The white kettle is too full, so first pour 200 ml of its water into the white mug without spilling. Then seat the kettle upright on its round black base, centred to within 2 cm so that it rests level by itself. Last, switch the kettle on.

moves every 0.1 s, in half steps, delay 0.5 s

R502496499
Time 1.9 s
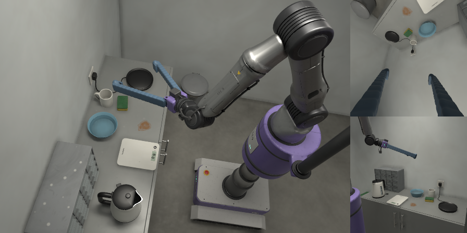C558 R483758458441538571422497437190e598623398

hold
R502498499
R500504494496500501500
R497510486490500502500
R494522470481498500500
R493536456471496502500
R489548445461496503500
R487554435454498502496
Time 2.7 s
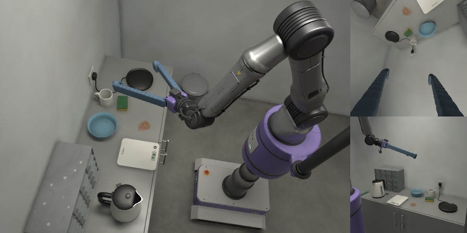C558 R483758458441538571422497437190e598623398

R486558431451500501500
R485558429451500499477
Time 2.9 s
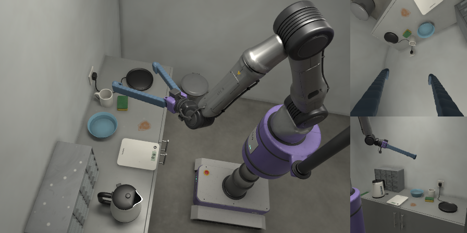C558 R482761455440543568423492437190e599623398

R488558430451500499500
R488556432450500497476
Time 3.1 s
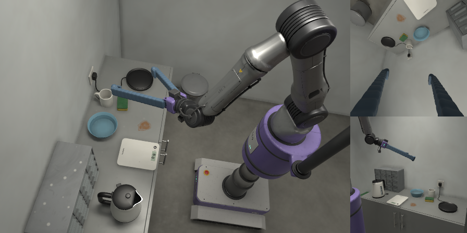C558 R481765450439548563423485438190e601621400

R488556432449502495500
R489554434451504494476
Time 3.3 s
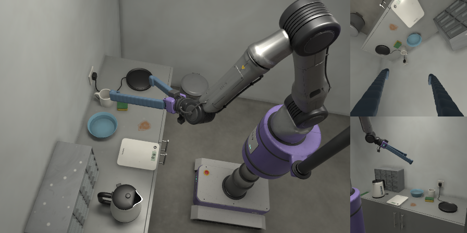C558 R479773441439559552423472443186e602620401

R489554434450506492500
R489554434450506492476
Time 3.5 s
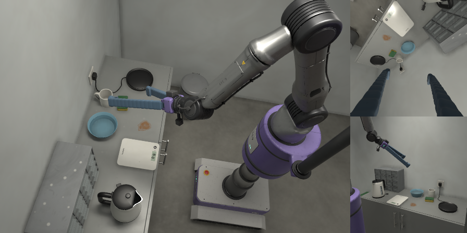C558 R477780434439568542423462449166e603620403

R492554437452506490500
R490552438454506489476
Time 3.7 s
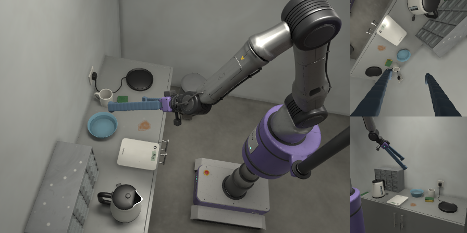C558 R476784428440573533422456455146e602620406

R487538445459506491500
R491532457465506491500
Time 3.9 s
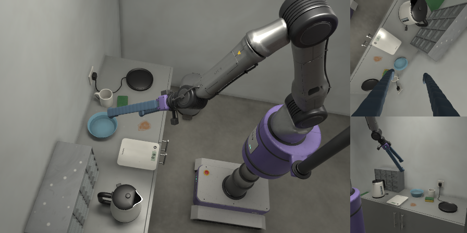C558 R474792419443580519419450468126e600621409

R493526464469504492500
R494530460468504488481
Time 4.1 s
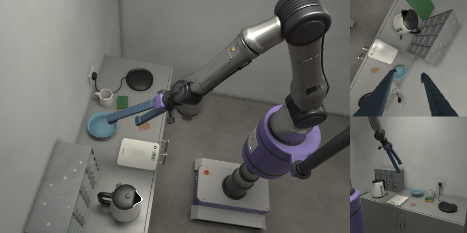C558 R473797414445583509418448477107e596623412

R489538451461506486500
R489544445456508484476
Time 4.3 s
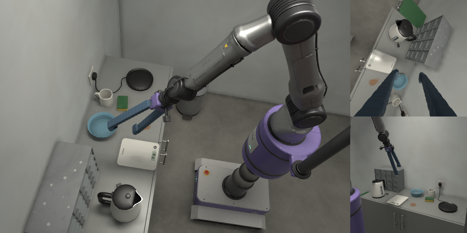C558 R472803407449586497415449488087e591626415

R486544443456508484500
R486544443456508484486
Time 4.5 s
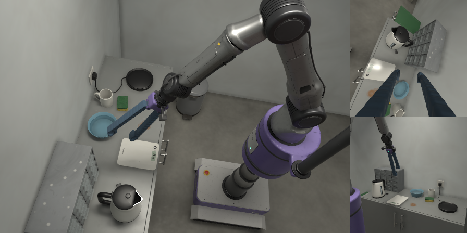C558 R471806403451586488413450496086e587628417

R486544443453508483500
R484544444453506483500
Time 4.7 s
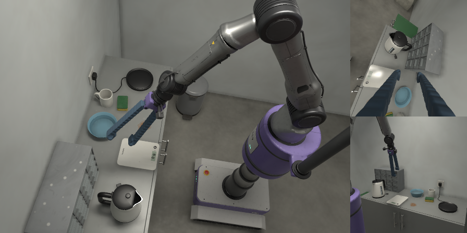C558 R470810398455587479411454503067e582633421

R482546445455504482500
R481548441458504483500
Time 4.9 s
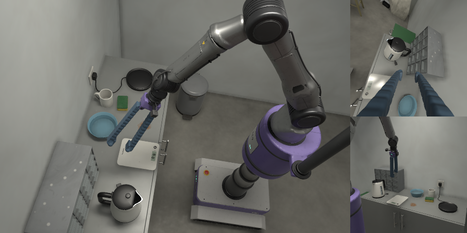C558 R468817390460585464408464515047e574639425

R478552438461502486500
R475552437465500491500
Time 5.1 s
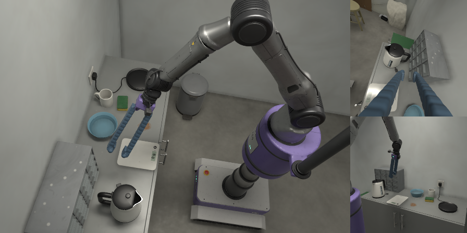C558 R467820386464582455407471522038e566648429

R474552439475496496500
R476546445487496500500
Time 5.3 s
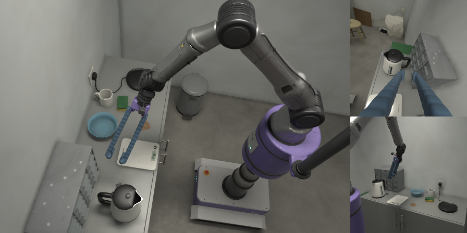C558 R465827378470574440405485529038e558658433

R481532460494498502500
R489516476498500505500
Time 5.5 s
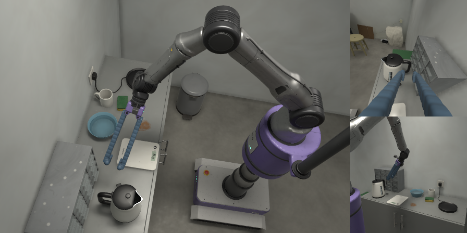C558 R463831373473569433405493531038e550671436

R495506491
hold
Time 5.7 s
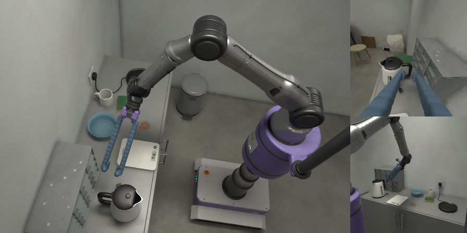C558 R461837367477562425405500530038e543683437

hold
R503496501500500500500
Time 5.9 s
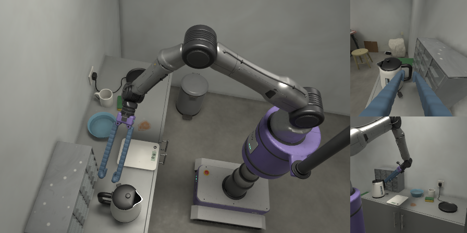C558 R458843361479560422404502527038e540689435

hold
hold
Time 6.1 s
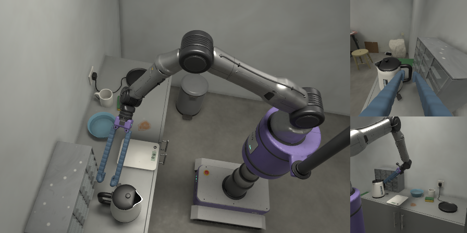C558 R457844360478559422404501527038e539690434

hold
hold
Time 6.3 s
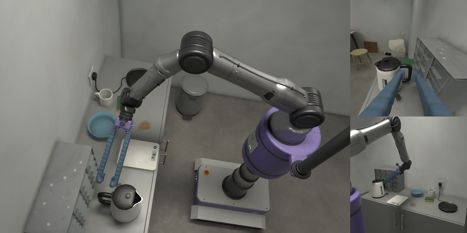C558 R457844359478559422404500528038e539690434

R502494499
R502492499
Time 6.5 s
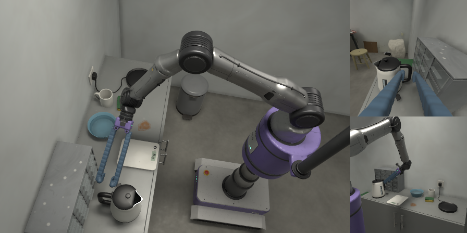C558 R457844360478559422404500527038e539690434

hold
hold
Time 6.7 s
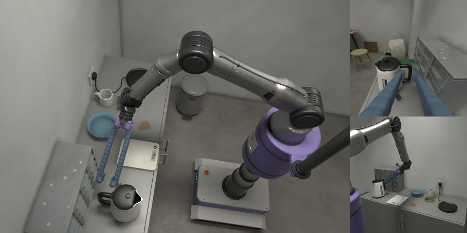C558 R457844360478559422404500527038e539690434

hold
R496504489
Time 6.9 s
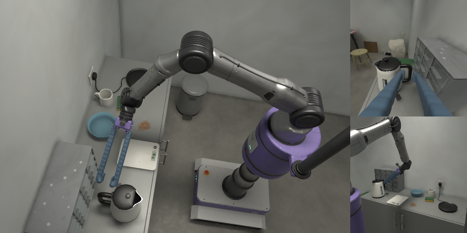C558 R457844360478559422404500527038e539690434

R490514478
R483524466
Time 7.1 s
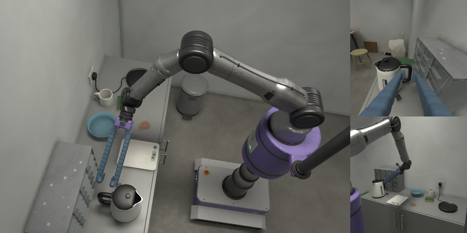C558 R457843360478559422404500527038e540690434

R482528462
R485526463
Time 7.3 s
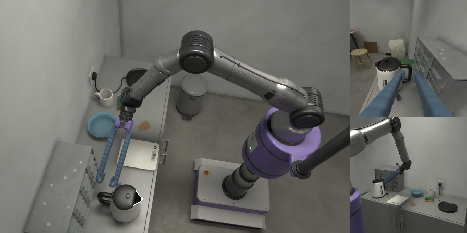C558 R457843359478559422404500527038e540690434

R490524465
R490520467
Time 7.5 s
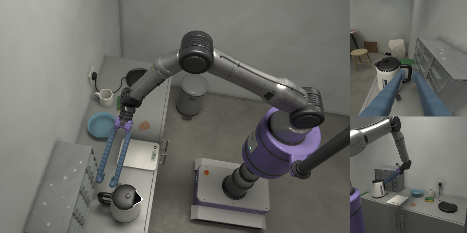C558 R456844358478559422404500527038e539692433

R493520469
R493520469
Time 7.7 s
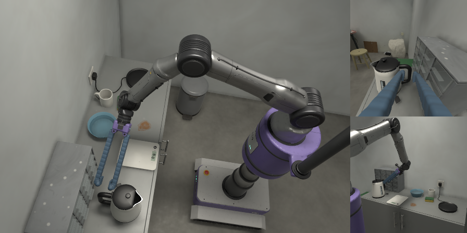C558 R454848354479559422404501527038e537696430

R495514474
R497500486
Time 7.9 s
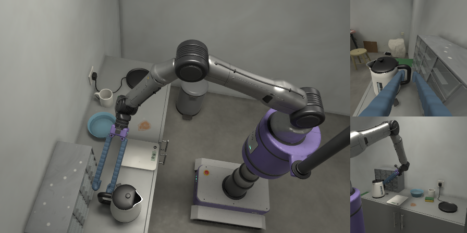C558 R452851350479559422404501527038e536699427

R501488496500500500491
R502482499500500500500
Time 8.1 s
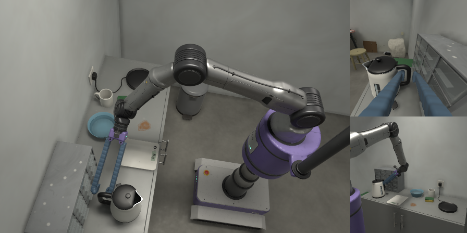C558 R451854346479559422404501527038e535701425

R504480499
R504484499
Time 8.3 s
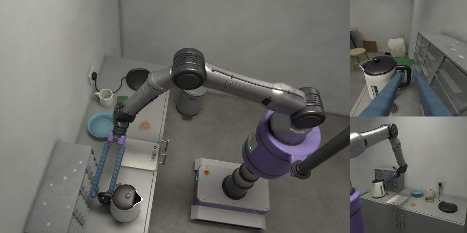C558 R450856343478559422404500527037e534704423

hold
hold
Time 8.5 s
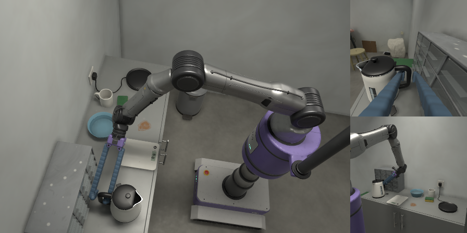C558 R450856342478559422404500527037e534703423

R500492500500500500471
hold
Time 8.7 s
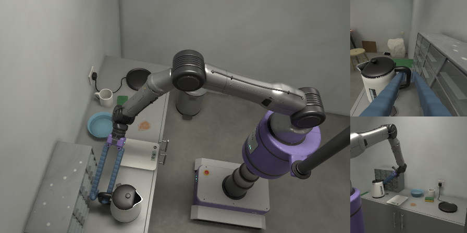C558 R450855343478559422404500527028e535702423

R503492501
hold
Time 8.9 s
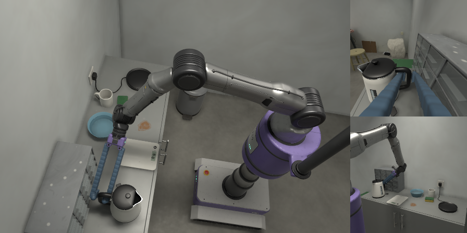C558 R450854342478559422404500527029e535701422

hold
hold
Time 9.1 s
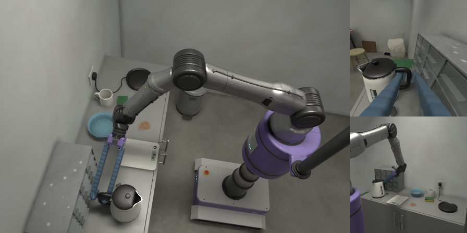C558 R450854342478559422404500527027e535701422

hold
hold
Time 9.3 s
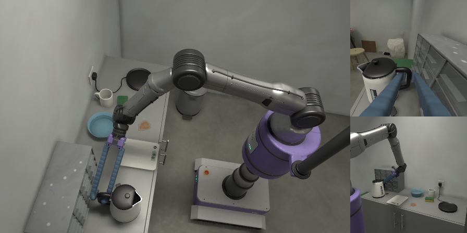C558 R449854342476559422404498527024e535701422

R506474500
R506458500
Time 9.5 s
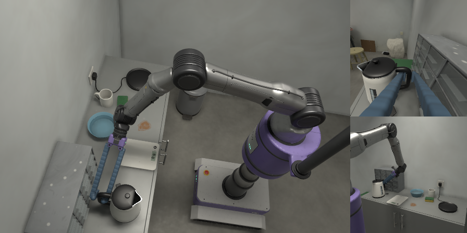C558 R450854342476558423404497528024e535701422

R510440498
R515426501499498485500
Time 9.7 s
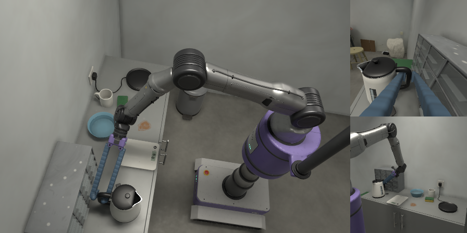C558 R450854342476558423404497527023e535701422

R523422500498500488500
R530422500
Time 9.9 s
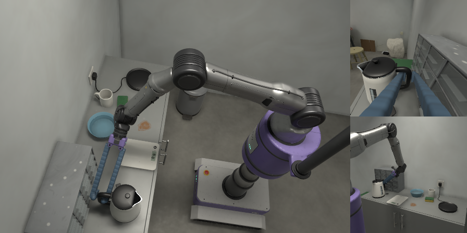C558 R450853342475558423404496528023e535700422

R529436498
R524450496
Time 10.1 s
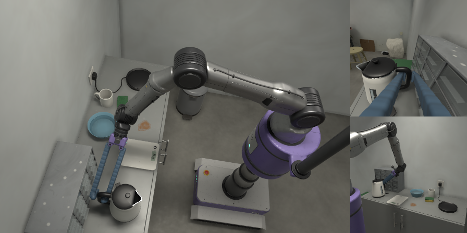C558 R450850342475558423404496528023e537695422

R512470498
hold
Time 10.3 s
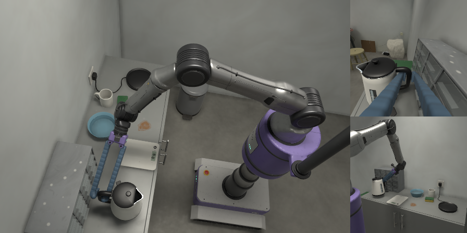C558 R451843342477559423404498527023e539689422

hold
hold
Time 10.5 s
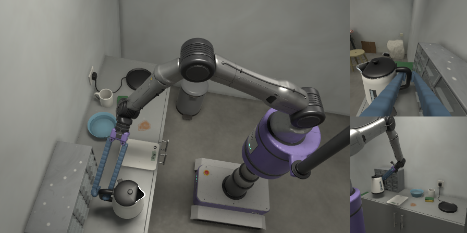C558 R454836342474558423404496529023e542682422

R504490501500500487500
hold
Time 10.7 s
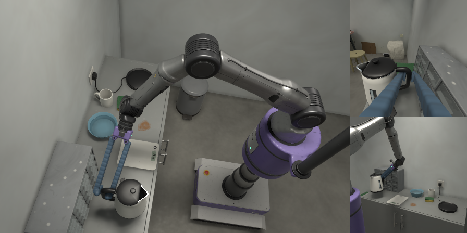C558 R456832342476559423404498528023e543680422

R505488509500502489500
R509486524499506492500
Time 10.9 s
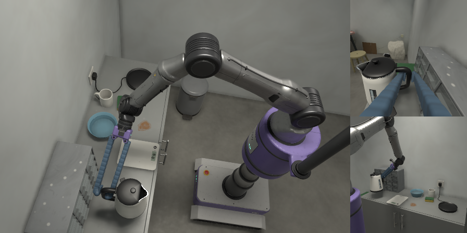C558 R456832342476558422404497528023e543680422

R514482546499510492500
R516482562501514491500
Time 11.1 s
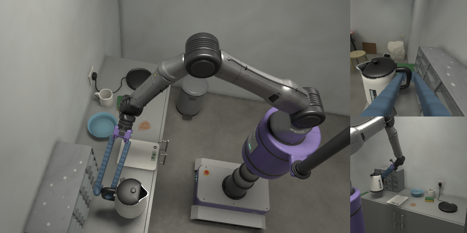C558 R456832342476558422404498528023e543681422

R515480577501516491500
R519478589501518491500
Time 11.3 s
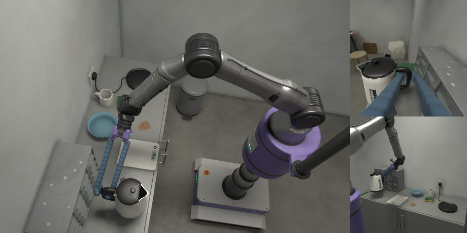C558 R456832342477559423404499527023e543680422

R519476600500522494500
R523478604501522496500
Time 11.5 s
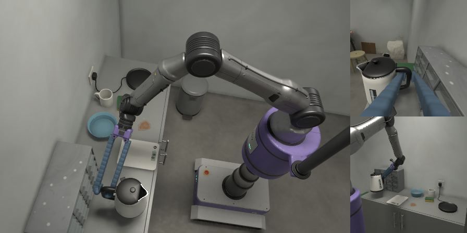C558 R457832347472559424405497532023e545677424

R524478602501522496500
R522476603501522496500
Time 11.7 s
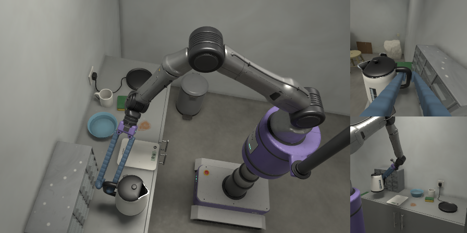C558 R458831355466560427408495539023e547673428

R521478601501524496500
R521478601501524496500
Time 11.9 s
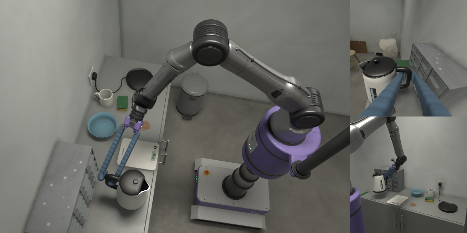C558 R459829366458560432412492547023e551668433

R519478601501524496500
R519476600499526496500
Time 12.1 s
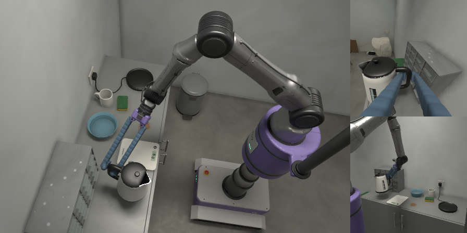C558 R461828378449559437418488555023e554664438

R518476602499528496500
R517478600501528496500
